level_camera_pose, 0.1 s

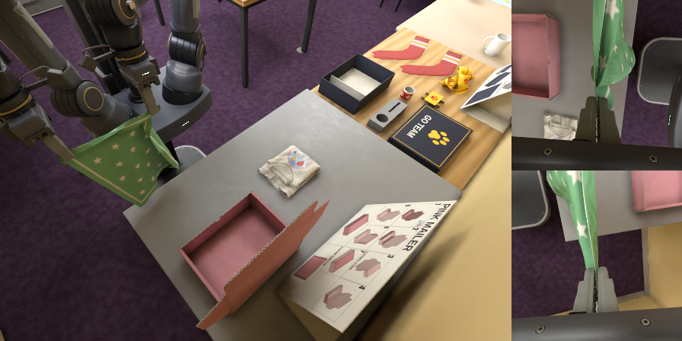R -403 476 352, 21 97 -11, 62 -22 -75, 2. L -247 476 494, 10 97 -21, -64 22 73, 2. Base. Camera 832, 1 83 55, 100 -2 0
R399619338521597489562478425002 L438619373510597479436522573002 B500500500

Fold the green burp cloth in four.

R399617338521597487565476428000 L438617374511597478434524571001
